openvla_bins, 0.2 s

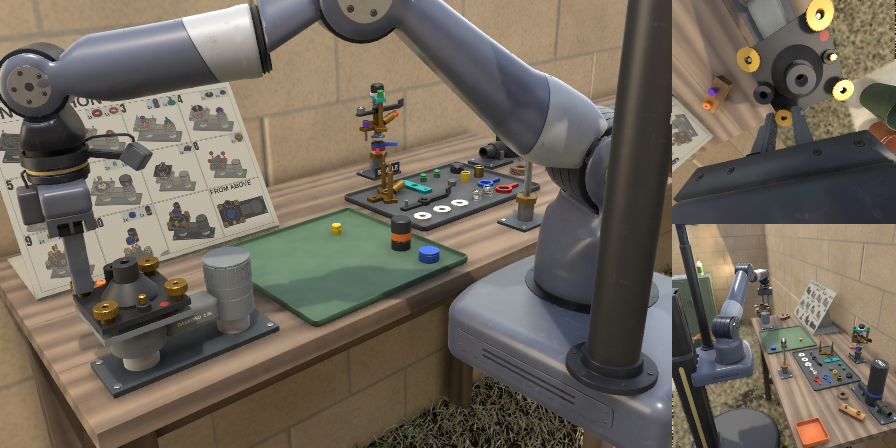R -293 60 747, 4 93 38, 44 32 -84, 23. Base. Camera 443, -4 -93 -37

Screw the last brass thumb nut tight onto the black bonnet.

128 128 128 128 140 134 34 128 128 128
